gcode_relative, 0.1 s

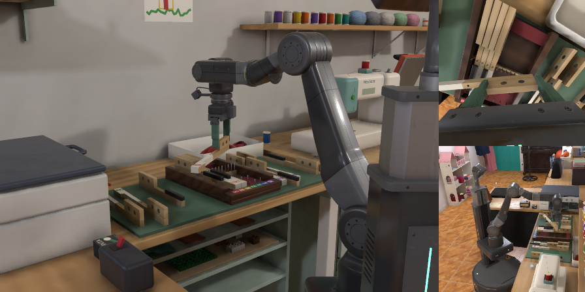R 518 342 140, 0 -1 -100, 94 -35 0, 89. Base. Camera -905 351 469, 97 0 -24, 0 -100 0

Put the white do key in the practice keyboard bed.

G91 G1 X-2.0 Y15.2 Z0.5 A0.1 B0.0 C8.2 S76.1
